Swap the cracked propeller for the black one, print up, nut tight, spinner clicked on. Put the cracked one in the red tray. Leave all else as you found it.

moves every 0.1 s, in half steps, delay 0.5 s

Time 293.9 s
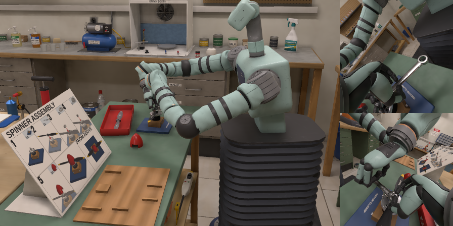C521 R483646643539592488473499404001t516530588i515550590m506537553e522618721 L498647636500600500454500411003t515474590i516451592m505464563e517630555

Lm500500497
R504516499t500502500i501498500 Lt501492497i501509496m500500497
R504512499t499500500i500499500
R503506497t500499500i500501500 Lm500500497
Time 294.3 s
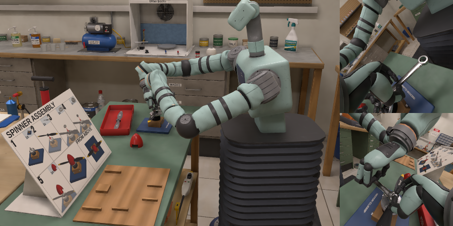C521 R483646643539592488473499404001t516530588i515550590m506537553e522618721 L498647636500600500454500411003t515474591i515452592m505464562e517630555

R503498497t499498500i499502500 Lt501492496
R504486499t500497501i499503500
R502476500t500497500i500504500 L503500497m500500498
R500472498t499496501i499504501m500499504 L505498497
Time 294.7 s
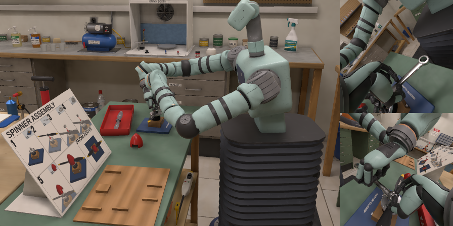C521 R483646643539591489473499404001t516530588i516550590m506537553e522618721 L498647636500600500454500411003t515474591i516452592m505463558e517630555

R496466499t499496502m500499506 L509498496
R494466499i499503501m500499506 L513498493m500499498
R496476499t500498502i500502501m500500505 L519498492
R500486498t500498501 L521498493
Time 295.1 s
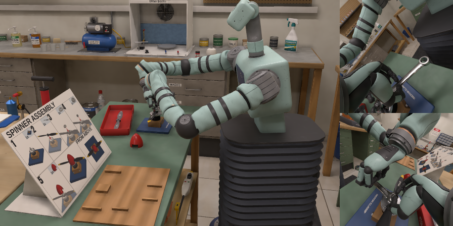C521 R483643644539591489473500404005t516527588i515552590m506537553e521616721 L498647636500600500454500411003t515474591i516452592m505463555e517630555

L521494493
Rm500500501 L519486494
L517480494
L515480494
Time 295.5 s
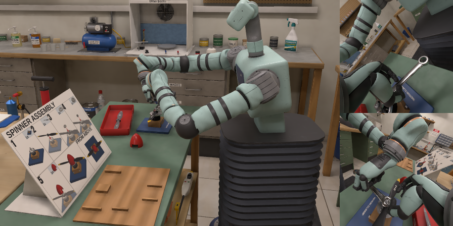C521 R481636644539591489473500404010t515523590i514556591m506536560e520611720 L500646635500600500454500411003t514474591i516452593m505463553e517630554

L512484497
L508490498
hold
hold
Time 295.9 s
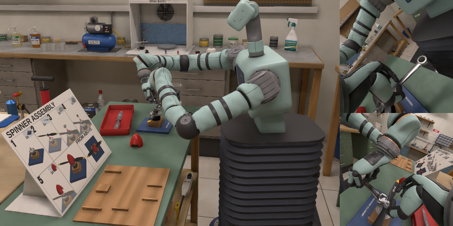C521 R481636644539591489473500404012t515522591i515557591m506536562e520611720 L504643634500600500454500411004t515474591i516452592m505462553e517628552

hold
L503502497
hold
L502498491
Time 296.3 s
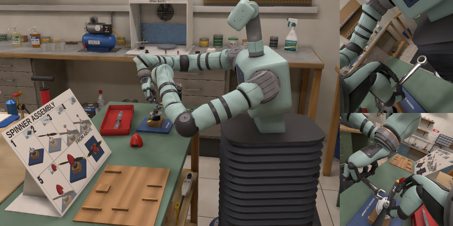C521 R481636644539591489473500404012t515522591i515557591m506536562e520611720 L505641634500600500454500411004t515474591i516452592m505462553e516627552

L501494485
L500490473500498500500
L497488462500496500500
L491492451500488500500
L484498442500480500500e514504464
L479502437500474500500
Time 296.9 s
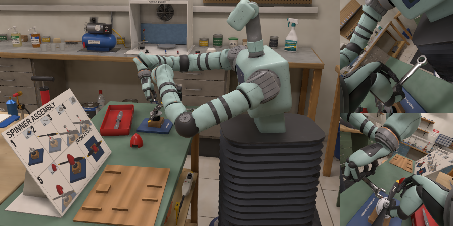C521 R481636644539591489473500404012t515522591i515557591m506536562e520611720 L505640633500600500454500411004t515474591i516452592m505462553e516626550

L477502436500472500500
L477504436500472498500
L479504435500472500500
L477504436500470500500
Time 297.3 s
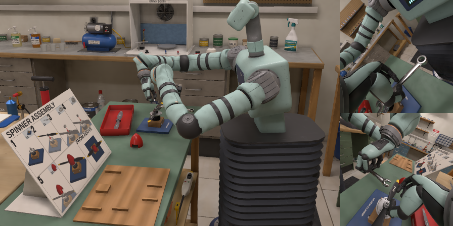C521 R481636644539591489473500404012t515522591i515557591m506536562e520611720 L503638623500600500462500407004t515474591i516452592m505462553e519626541

L477506436500470500500e523504468
L477506436500470500500e524504472
L477506436500470500500e524500472
L479508435498472500500e525498474
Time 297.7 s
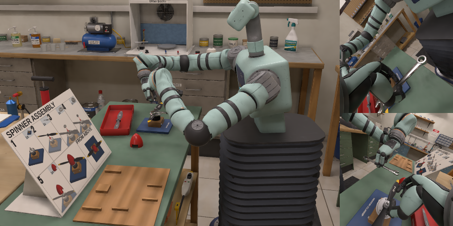C521 R481636644539591489473500404012t515522591i515557591m506536562e520611720 L497639609500600500483500401004t515474591i516452592m505462553e526626528

L479508435498472500500e521500477
L477508436500470500500
L474508434500470500500
L477506436500472500500
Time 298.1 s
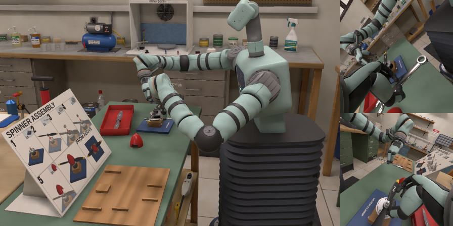C521 R481636644539591489473500404012t515522591i515557591m506536562e520611720 L491640595500600501507501400004t515474591i516452592m505462553e533626518

L479508435498472500500
L479510435498470500500
L477510436500470502500
L477510436500470502500e513506495
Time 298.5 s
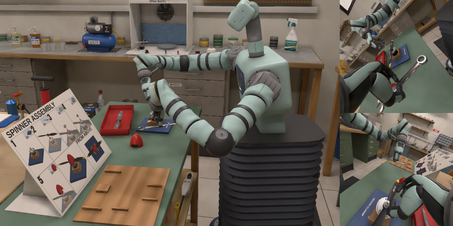C521 R481636644539591489473500404012t515522591i515557591m506536562e520611720 L486641581501600501529500404004t515474591i516452592m505462553e541626511

L477512436500472500500
L477512436498472500500
L479512435498470500500
L479510435500470500500
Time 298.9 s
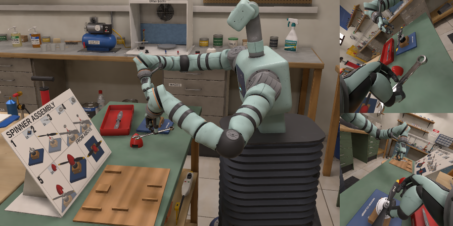C521 R481636644539591489473500404012t515522591i515557591m506536562e520611720 L480643567500600500550500413004t515474591i516452592m505462553e548624506

L477510436500470500500
L477512436499470502500
L479514435499472502500
L479514435500472500500e492508508
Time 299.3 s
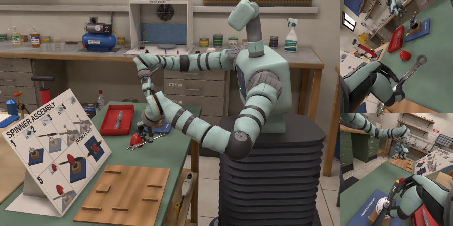C521 R481636644539591489473500404012t515522591i515557591m506536562e520611720 L474645552500600500568500427004t515474591i516452592m505462553e553624503

L477514436500470500500
L477516438498470500500
L477516436498470500500
L477518436499470502500
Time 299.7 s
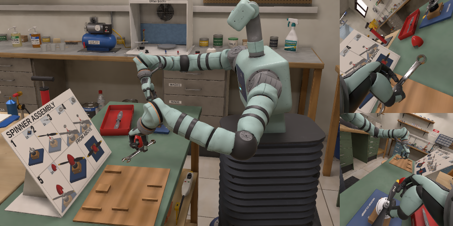C521 R481636644539591489473500404012t515522591i515557591m506536562e520611720 L469647538500600500583500444004t515474591i516452592m505462553e555623501

L478520439499472502500
L482522449500476500500
L487526460500480500500
L492530475499488502500
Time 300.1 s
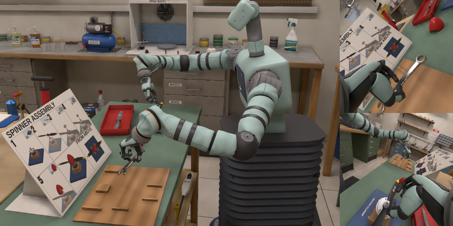C521 R481636644539591489473500404012t515522591i515557591m506536562e520611720 L463650524501600500593500464004t515474591i516452592m505462553e555624502

L500532490
L501526498
L502518500
hold
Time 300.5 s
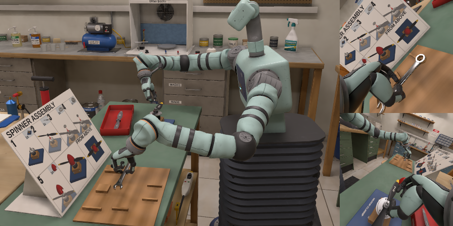C521 R481636644539591489473500404012t515522591i515557591m506536562e520611720 L458655512501600501598500483004t515474591i516452592m505462553e554625503

hold
hold
L503502497
hold
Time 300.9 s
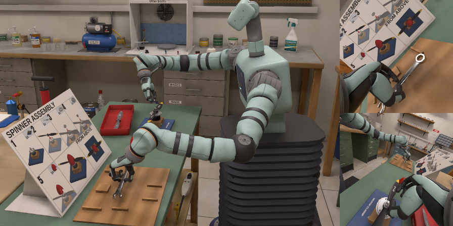C521 R481636644539591489473500404012t515522591i515557591m506536562e520611720 L458660511500600500599500484004t515474591i516452592m505462553e554628504

L503504497
L504508499
L502514500
L501518498
L501518498
L504518499
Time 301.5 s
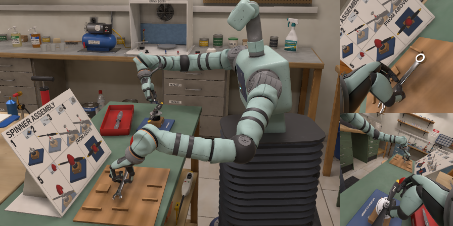C521 R481636644539591489473500404012t515522591i515557591m506536562e520611720 L458661511500600500599500484004t515474591i516452592m505462553e555628504

L504514499
L501512498
L501508498
L503508497
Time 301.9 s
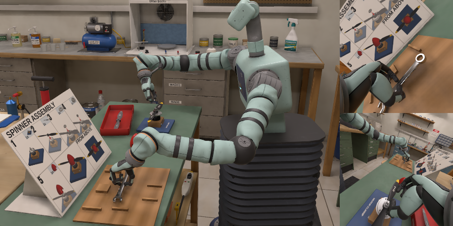C521 R481636644539591489473500404012t515522591i515557591m506536562e520611720 L458664511500600500599500484004t515474591i516452592m505462553e555629504

hold
hold
Lt500496499i501504498
Lt500499500i500501500
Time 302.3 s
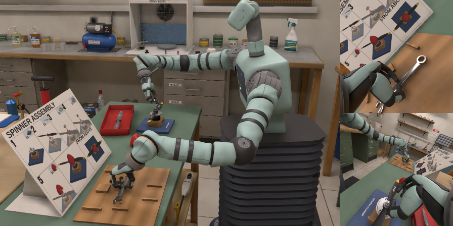C521 R481636644539591489473500404012t515522591i515557591m506536562e520611720 L458666511499600500599501484004t515474591i516453592m505462553e555630505

Lt500501500i500499500
Lt500502500i500498500
Lt500503500i500497500
Lt500504500i500496500
L502502500t499507500i498490500m500501504
Lt499504500i498492500m500501506
Lt500501500m500501507
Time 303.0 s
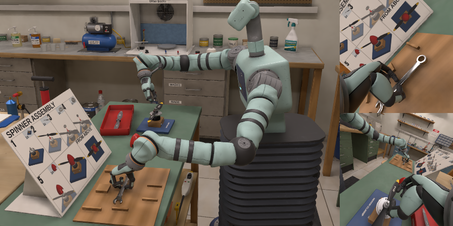C521 R481636644539591489473500404012t515522591i515557591m506536562e520611720 L458667511500600500599500484004t515475591i516452592m505462553e555630505

Lt500498500m500500505
Lm500500504
hold
L503500497
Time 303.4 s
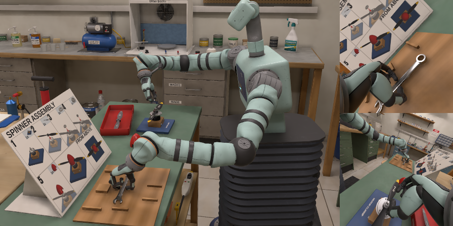C521 R481636644539591489473500404012t515522591i515557591m506536562e520611720 L458667511500600500599500484014t515480591i515445592m505463555e555631505

L503496497
L504490499
L502480500
L503468497
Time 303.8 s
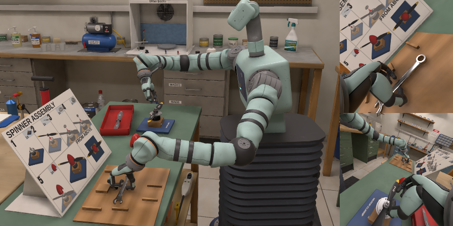C521 R481636644539591489473500404012t515522591i515557591m506536562e520611720 L458667511500600500599500484014t514480591i514442592m505464562e555631505

L505456497
L514448497
L527442492
L540440489
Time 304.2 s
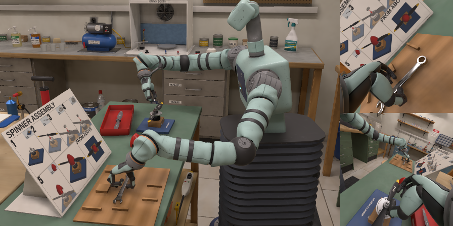C521 R481636644539591489473500404012t515522591i515557591m506536562e520611720 L458664511500600500599500484014t514479591i514442592m505464562e555629504

L551442488e524470480
L547454489
L533470490
L519484494
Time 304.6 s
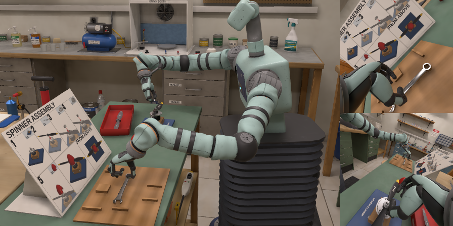C521 R481636644539591489473500404012t515522591i515557591m506536562e520611720 L461652511499600500599500484014t514479591i514442592m505464562e557623501

L509496496
hold
L503502497
hold
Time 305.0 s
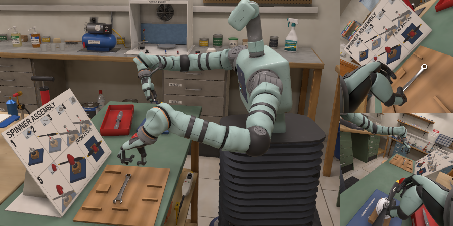C521 R481636644539591489473500404012t515522591i515557591m506536562e520611720 L469641509499600500599501484014t514479591i514442592m505464562e564617496

hold
hold
hold
L506504499
hold
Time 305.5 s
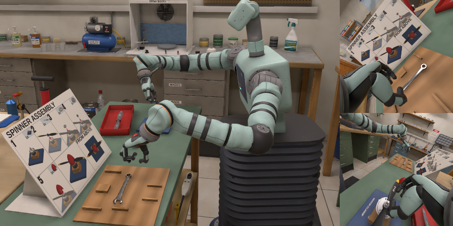C521 R481636644539591489473500404012t515522591i515557591m506536562e520611720 L470640509500600500599500484014t514479591i514442592m505464562e565616496

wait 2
Rt500499501i499501502m500500501
Rt500495507i499508509m499501510
Rt500483513i501520513m498512529
Rt500476512i503527510m499531539
Rt500473505i504521504m500549531
Rt498483500i505509500m501537515
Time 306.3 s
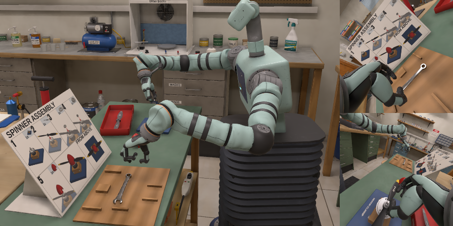C521 R481636644539591489473500404012t515522591i514557592m506536562e520611720 L470641509500600500599500484014t514479591i514442592m505464562e565616496

Rt498491499i504504499m501524502
Rm501511499
hold
hold
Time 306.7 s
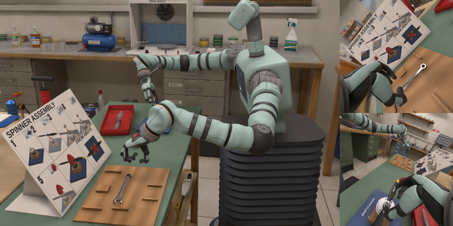C521 R481636644539591489473500404063t515499604i516585605m504564603e520611720 L470641509500600500599500484014t514479591i514442592m505464562e565616496

R500500490502508501500t500501500i500497501m500498500
R495500481503516503500
R492498467506530507500t500503501m500497500
R490498455509544510500
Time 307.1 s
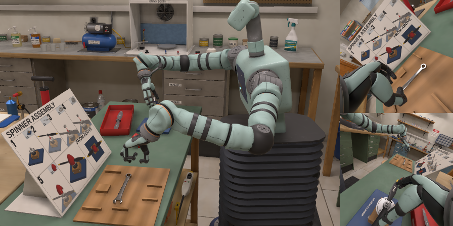C521 R481636644539591489473500404081t513489603i520589604m505589605e520611720 L470641509500600500599500484014t514479591i514442592m505464562e565616496

R488496447507552513500
R487496444508554515500
R484498442509556514500
R484498438511556514500e477478456
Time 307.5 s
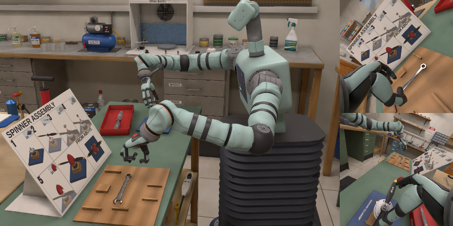C521 R479636640535593487461502408081t513491604i520586605m505587605e519610720 L470641509500600500599500484014t514479591i514442592m505464562e565616496

R483500436511556512500
R482502430512556509500
R481504426514556509500
R479508427516556509500
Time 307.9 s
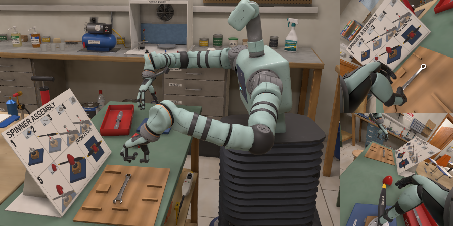C521 R475635628520596482427502431081t513493604i520586605m505586605e517604716 L470641509500600500599500484014t514479591i514442592m505464562e565616496

R479518429516554507500
R483528434514550505500
R485542444513544503500
R488550456511538502500
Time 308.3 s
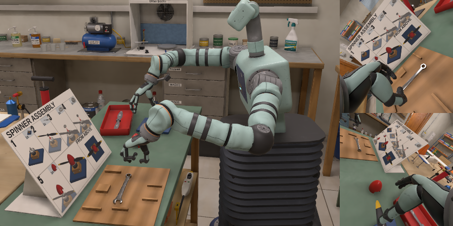C521 R470636614507599486405502468081t513493604i520586605m505586605e511597698 L470641509500600500599500484014t514479591i514442592m505464562e565616496

R491540469507528503500
R497528480505516503500
hold
R501504498500502502500
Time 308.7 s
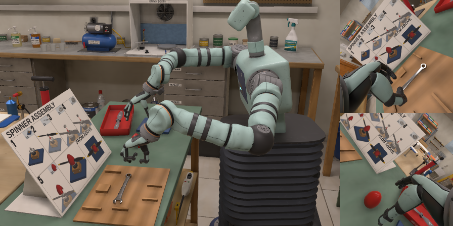C521 R465642600501600496400502505081t513493604i520586605m505586605e510595672 L470641509500600500599500484014t514479591i514442592m505464562e565616496

hold
hold
hold
R504508499
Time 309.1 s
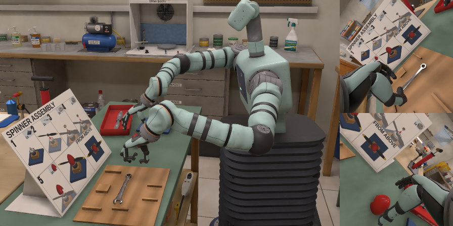C521 R463648596500600500402500519081t513493604i520586605m505586605e513597661 L470641509500600500599500484014t514479591i514442592m505464562e565616496

R502518501
R502528501
R501538504
R501542504
R502542501
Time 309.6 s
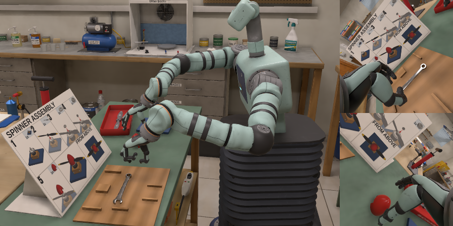C521 R463648596500600500402500519081t513493604i520586605m505586605e513598661 L470641509500600500599500484014t514479591i514442592m505464562e565616496

R502540500
R503536497
R503526497
R504518499
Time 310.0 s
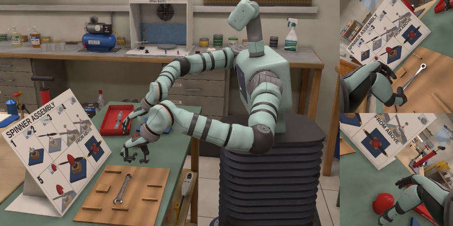C521 R463655597500600500402500519081t513493604i520586605m505586605e513602661 L470641509500600500599500484014t514479591i514442592m505464562e565616496

hold
hold
hold
Rt500505500i500495500m500494500
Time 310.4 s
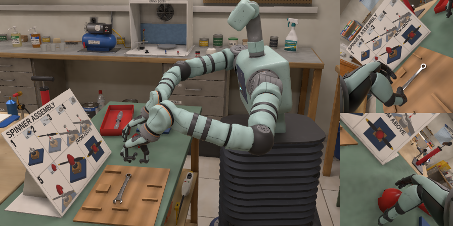C521 R463663597500600500402500519081t513493604i520586605m505586605e514607660 L470641509500600500599500484014t514479591i514442592m505464562e565616496

hold
Rt500505500i500496500m500494501
Rt500504500i500496500m500494501
Rt500505500i500496500m500495500
Ri500496500m500495500
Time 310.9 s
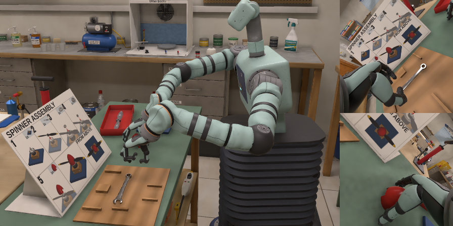C521 R463665597500600500402500519080t513493604i520585605m505586605e514607660 L470641509500600500599500484014t514479591i514442592m505464562e565616496

Rt500504500i500496500m500495500
Rt500504500i500496500m500495500
Rt500504500i500496500m500495500
Rt500504500i500496500m500495500
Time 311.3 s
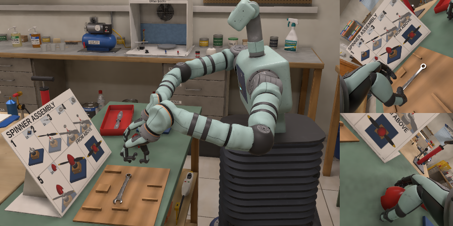C521 R463665597500600500402500519066t513500605i520579606m505578606e514607660 L470641509500600500599500484014t514479591i514442592m505464562e565616496

Rt500504500i500496500m500495500
Rt500499500i500496500m500500499
Ri500496500m500501500
Ri500496500
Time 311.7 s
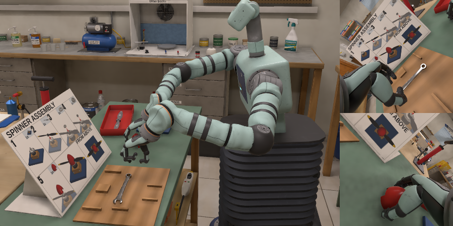C521 R463665597500600500402500519056t513505605i520574606m505572605e514607660 L470641509500600500599500484014t514479591i514442592m505464562e565616496

Rt500503500i500500499m500499500
Rt500509500i500499500m500496499
Rt500514500i500497500m500494499
R502498500t500513499i499494500m500494499
R502494500i499492499m500493499
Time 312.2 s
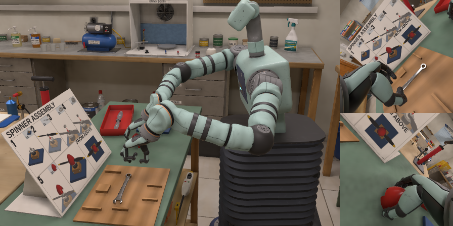C521 R463665597500600500402500519053t513504605i520568606m505570605e514607660 L470641509500600500599500484014t514479591i514442592m505464562e565616496

R504484499m500492499
R504470499t501512499
R505454503i500494500m500494499
R508438506
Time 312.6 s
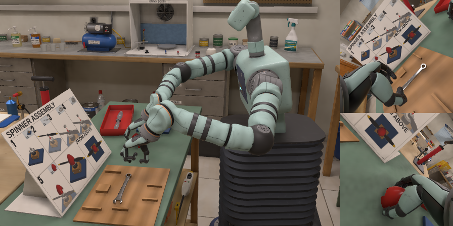C521 R463664597500600500402500519049t513508605i520569605m505569605e514607660 L470641509500600500599500484014t514479591i514442592m505464562e565616496

R509428512e488456521
R510424516
R515432527
R523448544
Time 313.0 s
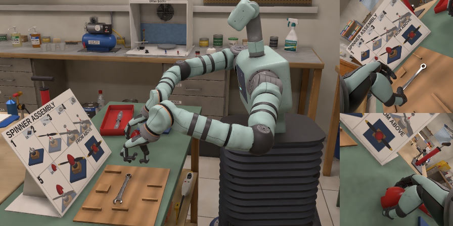C521 R463658597500600500402500519049t513507604i520568605m505568605e513603662 L470641509500600500599500484014t514479591i514442592m505464562e565616496

R528468559
R533484572
R537492578
R536496576
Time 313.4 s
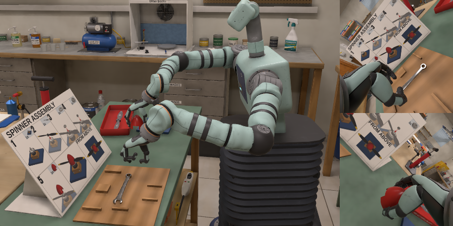C521 R465642602499600499402499519049t513507604i520568606m505568605e511593668 L470641509500600500599500484014t514479591i514442592m505464562e565616496

R532500568503502497500
R529502561
R527504553
R526506549
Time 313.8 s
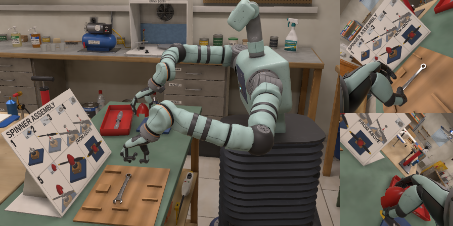C521 R471636617499600499402499519049t513507604i520568606m505568605e510588686 L470641509500600500599500484014t514479591i514442592m505464562e565616496

R525508547
R523508546
R519506537
R514504524
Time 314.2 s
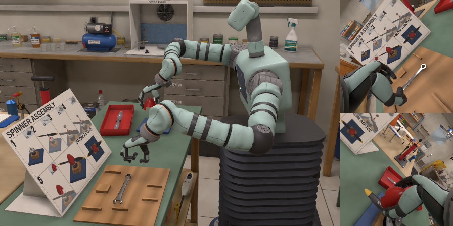C521 R477636631499600500402499520049t513507604i520568606m505568605e512585700 L470641509500600500599500484014t514479591i514442592m505464562e565616496

R509504512
hold
hold
hold
